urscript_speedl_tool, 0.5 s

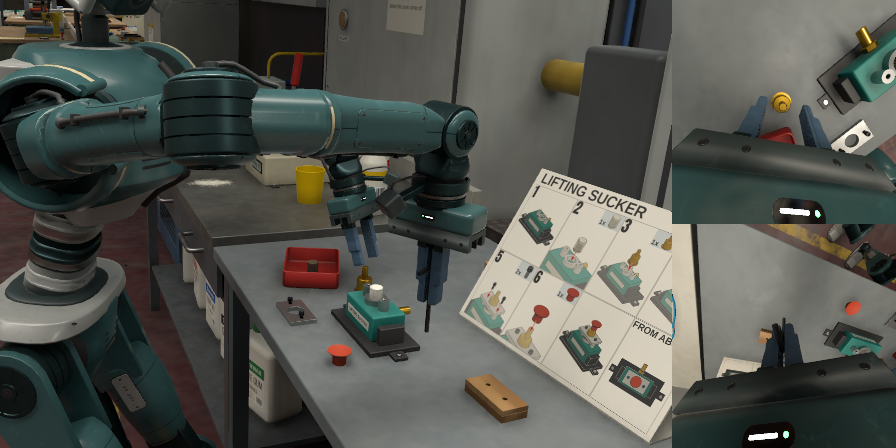R 136 354 825, 0 100 1, -81 -1 59, 4. L 79 471 1265, 28 94 -17, -51 0 -86, 46. Base. Camera 547, 1 31 95, 100 -5 0

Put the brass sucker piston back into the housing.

speedl(in_tool([0.000, 0.000, 0.000, 0.00, 0.00, 0.00]), a=5) # right
rq_move(255) # right
speedl(in_tool([-0.029, -0.001, 0.089, 0.01, 0.01, 0.01]), a=5) # left
rq_move(148) # left
set_base([0.000, 0.000, 0.000])
